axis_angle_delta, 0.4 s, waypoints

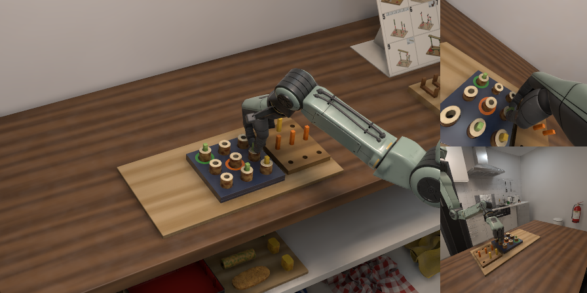R 581 184 76, 0 0 -100, 99 -11 0, 0, tips 20 43 148, 22 69 150, 8 53 80, -13 50 72. Camera -551 975 1174, 66 -41 -63, -50 -87 3

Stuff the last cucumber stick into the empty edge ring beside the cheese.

position: 0.0 0.0 -0.2; thumb: 0.0 -0.1 0.0; index: 0.0 0.2 0.0; middle: 0.0 0.0 0.1; ring: 0.0 -0.1 0.1
